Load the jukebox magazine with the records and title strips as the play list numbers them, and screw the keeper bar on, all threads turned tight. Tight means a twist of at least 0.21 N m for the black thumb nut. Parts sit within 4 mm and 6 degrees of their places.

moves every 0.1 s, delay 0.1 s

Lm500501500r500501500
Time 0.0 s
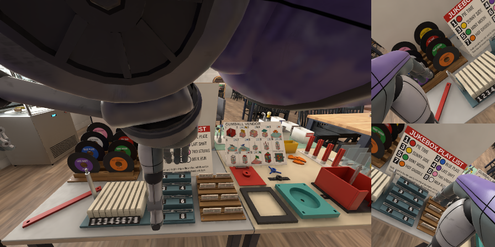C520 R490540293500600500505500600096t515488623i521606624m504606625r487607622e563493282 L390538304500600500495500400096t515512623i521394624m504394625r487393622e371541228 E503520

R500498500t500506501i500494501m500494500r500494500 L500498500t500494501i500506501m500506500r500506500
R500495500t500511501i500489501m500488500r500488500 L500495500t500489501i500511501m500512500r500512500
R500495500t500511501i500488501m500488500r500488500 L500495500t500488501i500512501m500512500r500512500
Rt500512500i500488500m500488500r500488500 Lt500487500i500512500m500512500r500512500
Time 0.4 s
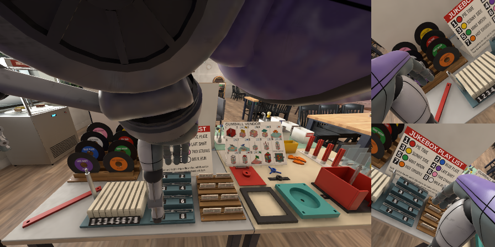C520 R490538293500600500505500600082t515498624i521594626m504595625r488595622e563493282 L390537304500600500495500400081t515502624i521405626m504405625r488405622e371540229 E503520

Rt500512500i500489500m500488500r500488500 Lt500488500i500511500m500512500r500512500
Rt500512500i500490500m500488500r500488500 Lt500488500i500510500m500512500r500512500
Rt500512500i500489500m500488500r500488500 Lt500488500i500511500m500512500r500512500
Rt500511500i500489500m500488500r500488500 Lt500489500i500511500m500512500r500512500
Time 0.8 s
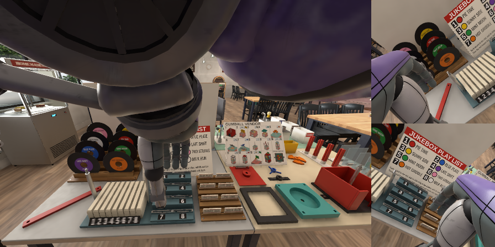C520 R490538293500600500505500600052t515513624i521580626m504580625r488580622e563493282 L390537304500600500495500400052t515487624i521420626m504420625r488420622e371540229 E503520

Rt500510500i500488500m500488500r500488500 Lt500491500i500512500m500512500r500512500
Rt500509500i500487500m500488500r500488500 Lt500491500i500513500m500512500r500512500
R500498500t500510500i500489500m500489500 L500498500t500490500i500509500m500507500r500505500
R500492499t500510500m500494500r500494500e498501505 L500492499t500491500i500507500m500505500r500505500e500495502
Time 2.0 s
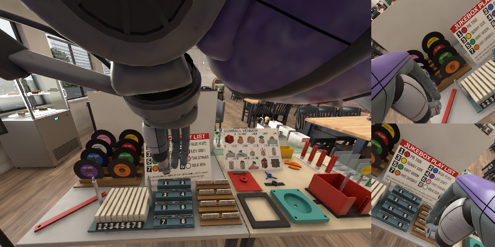C520 R490536298500600502505498600005t516538622i521557624m504559624r488562622e562501288 L390535308500600502495502400006t515462622i521443624m504440624r488438622e372541235 E503520

R500484500t499495502e501485497 L500484500e500479496
R500486501499500500500e501486497 L500485501499500500500e500479495
R500492502e502491498 L500492502e500483495
R500499502499500500500e501499501 L500500502499500500500e501492498
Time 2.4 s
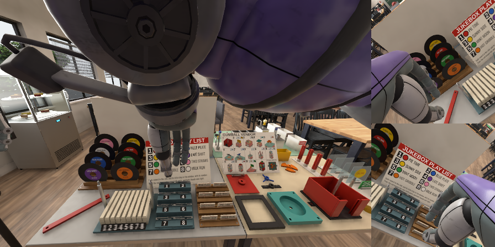C520 R490540303500600501505499600013t515532625i521561625m504561626r488562622e562504291 L391538313500600501495501400015t515468624i521438625m504438625r488438622e372541237 E503520

hold
hold
R500499499500500500500
hold
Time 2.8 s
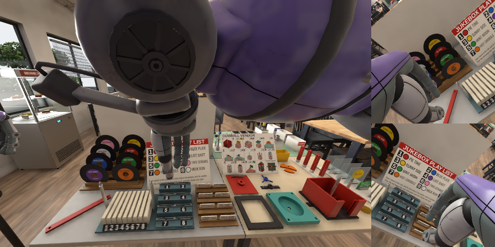C520 R490542304500600500505500600014t515532625i521561625m504561626r488562622e563506292 L391540314500600500495500400015t515468624i521438625m504438625r488438622e372542238 E503520

hold
B501503499
B503507497
B506511494
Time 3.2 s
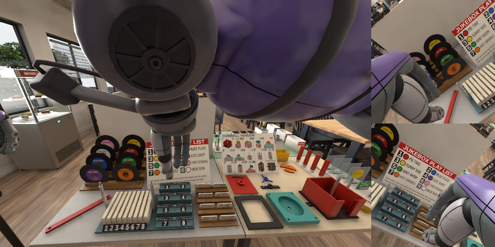C520 R490541304500600500505500600014t515532625i521561625m504561626r488562622e562505293 L390540314500600500495500400015t515468624i521438625m504438625r488438622e371542238 E503520

B508515492
B510519490
R500500501 B511523488
B513527486
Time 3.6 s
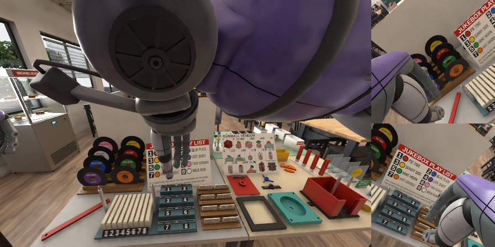C520 R490541304500600500505500600014t515532625i521561625m504561626r488562622e562505292 L390540314500600500495500400015t515468624i521438625m504438625r488438622e372542238 E503520

B514530485
R498500501 B516531484
B517533483
B518536482
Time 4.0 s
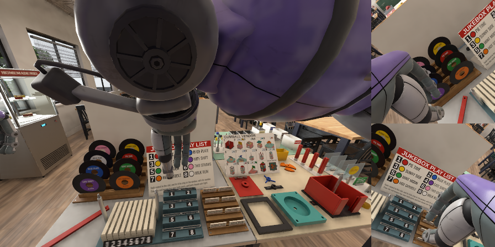C520 R490541304500600500505500600014t515532625i521561625m504561626r488562622e564506292 L391540314500600500495500400015t515468624i521438625m504438625r488438622e374542236 E503520

B518537481
B519538480
B520538480
B520539481
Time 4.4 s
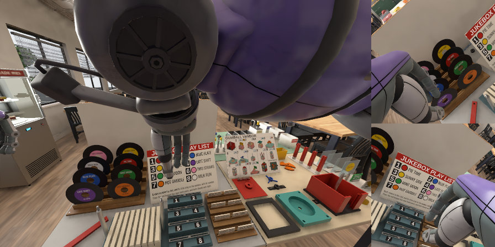C520 R491541304500600500505500600014t515532625i521561625m504561626r488562622e563505293 L391540314500600500495500400015t515468624i521438625m504438625r488438622e372542238 E503520

B519538481
B518537481
B517535482
B517534483
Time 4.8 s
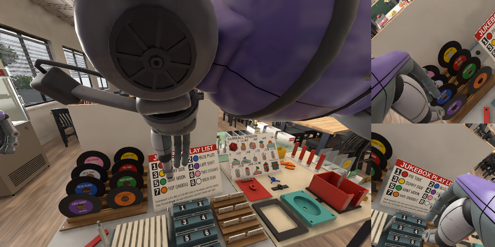C520 R491541304500600500505500600014t515532625i521561625m504561626r488562622e564505292 L391540314500600500495500400015t515468624i521438625m504438625r488438622e374542236 E503520

L500500501 B515530484
B514528485
B513525487
B511521490
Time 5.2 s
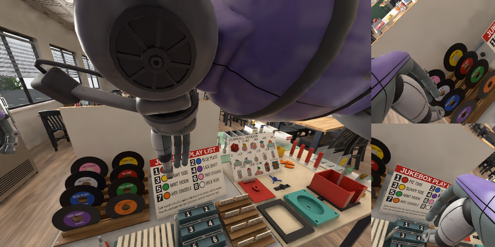C520 R491541304500600500505500600014t515532625i521561625m504561626r488562622e563505292 L391540314500600500495500400015t515468624i521438625m504438625r488438622e372542238 E503520

B509517491
B507514493
B505510495
B502506497
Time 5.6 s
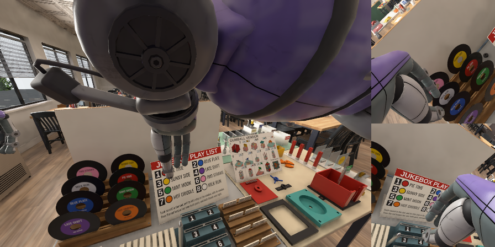C520 R491541304500600500505500600014t515532625i521561625m504561626r488562622e563505292 L391540314500600500495500400015t515468624i521438625m504438625r488438622e372542238 E503520

hold
hold
hold
hold
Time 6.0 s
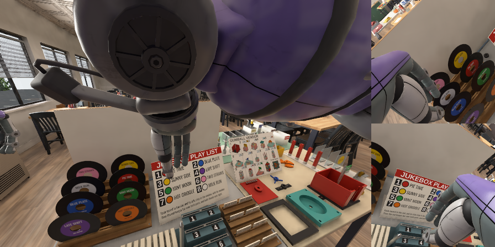C520 R490541304500600500505500600014t515532625i521561625m504561626r488562622e562505293 L391540314500600500495500400015t515468624i521438625m504438625r488438622e372542238 E503520

hold
hold
hold
E500501
E502514
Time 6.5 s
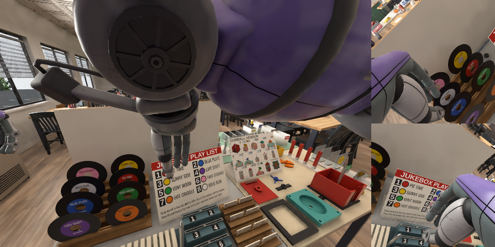C520 R490541304500600500505500600014t515532625i521561625m504561626r488562622e563505292 L391540314500600500495500400015t515468624i521438625m504438625r488438622e372542238 E503520

E506540
E510567
E512581
E510573
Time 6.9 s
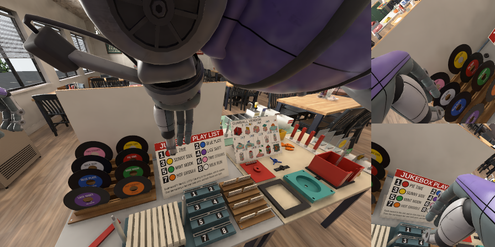C530 R492538305500600500508500600014t515532625i521561625m504561626r488562622e564502291 L393537318500600500492500400015t515468624i521438625m504438625r488438622e372538242 E504530

E507547
hold
hold
hold
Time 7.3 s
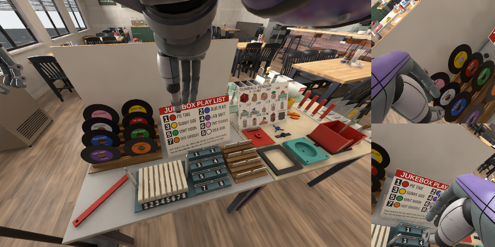C542 R495534306500600500511500599014t515532625i521561625m504561626r488562622e566498291 L396533322500600500489500401015t515468624i521438625m504438625r488438622e373534247 E506542

hold
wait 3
R499502499499500501500
R498505497495501503500
R497508494491501507500e507505500
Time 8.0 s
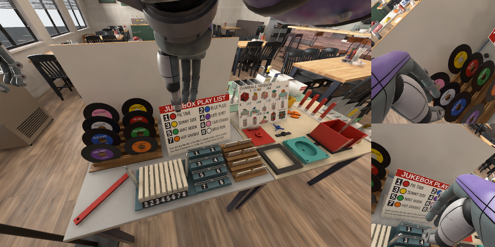C542 R494535306498600497511503599014t515532625i521561625m504561626r488562622e566499291 L396533322500600500489500401015t515468624i521438625m504438625r488438622e373534248 E506542

R495511491487502510500e510505499
R493514487483503513500e512510501
R489513483479505516500e513514502
R488512480475507519500e517517501
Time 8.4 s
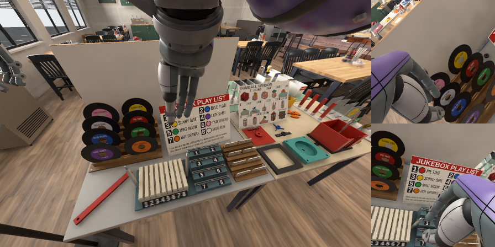C542 R490540299479594474513529595014t515532625i521561625m504561626r488562622e571503291 L396533323500600500489500401015t515468624i521438625m504438625r488438622e373534248 E506542

R486507478470510522500e519519500
R484500476465513525500e520522499
R482490478461516527500e524524497
R482480483458520528500e524525495
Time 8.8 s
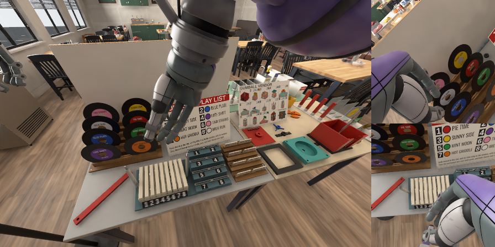C542 R482539288443559443509574567014t515532625i521561625m504561626r488562622e580512291 L396532322500600500489500401015t515468624i521438625m504438625r488438622e373534248 E506542

R484471493453524529500e526528493
R489462506449527529500e527528490
R496457523445529528500e527530488
R506456542442532528500e527530485
